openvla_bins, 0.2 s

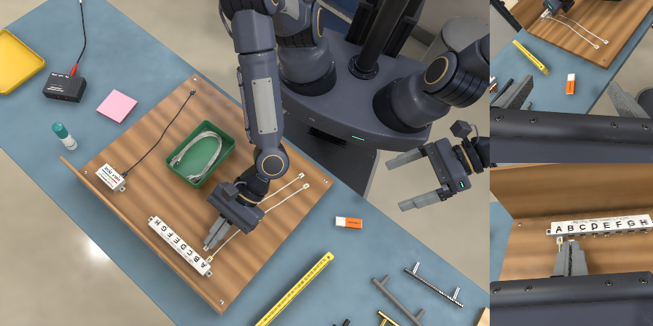R -71 168 849, -55 79 26, -75 -61 25, 2. L 320 44 820, -83 39 41, 5 -67 74, 110. Camera 870, 4 -42 -91

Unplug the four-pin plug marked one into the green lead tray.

133 114 103 128 128 128 8 128 128 128 128 128 128 255
